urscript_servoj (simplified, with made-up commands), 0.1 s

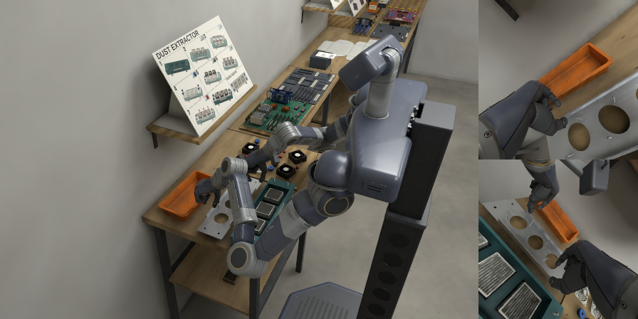R joints 34 45 -78 120 22 -98 46, 415 -60 89, -2 -5 -100, 96 26 -4, 14, tips 15 26 125, 15 67 126, 7 43 74, -10 40 66, -21 39 60. L joints 35 48 -73 102 21 -86 48, 521 109 65, 0 0 -100, -100 0 0, 14, tips 15 -26 124, 15 -67 125, 6 -44 75, -10 -40 66, -21 -39 60. Torso joints 550. Base. Camera -69 1030 1064, 36 -72 -59, -90 -45 -1
right: servoj([0.5875, 0.7928, -1.3686, 2.0890, 0.3870, -1.7027, 0.7990])
right: rq_move(217)
right: set_thumb([0.015, 0.026, 0.125])
right: set_index([0.015, 0.067, 0.126])
right: set_middle([0.007, 0.043, 0.074])
right: set_ring([-0.010, 0.040, 0.066])
right: set_little([-0.021, 0.039, 0.060])
left: servoj([0.6139, 0.8389, -1.2750, 1.7722, 0.3637, -1.5048, 0.8400])
left: rq_move(218)
left: set_thumb([0.015, -0.026, 0.124])
left: set_index([0.015, -0.067, 0.125])
left: set_middle([0.006, -0.044, 0.075])
left: set_ring([-0.010, -0.040, 0.066])
left: set_little([-0.021, -0.039, 0.060])
set_torso([0.550])
set_base([0.000, 0.000, 0.0000])

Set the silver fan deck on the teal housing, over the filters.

right: servoj([0.4996, 0.7843, -1.3772, 2.0474, 0.2599, -1.7861, 0.9402])
right: rq_move(218)
right: set_index([0.015, 0.068, 0.126])
left: servoj([0.6171, 0.8396, -1.2730, 1.7736, 0.3652, -1.5022, 0.8377])
left: rq_move(217)
left: set_thumb([0.014, -0.026, 0.124])
left: set_middle([0.006, -0.043, 0.075])
left: set_ring([-0.010, -0.040, 0.067])
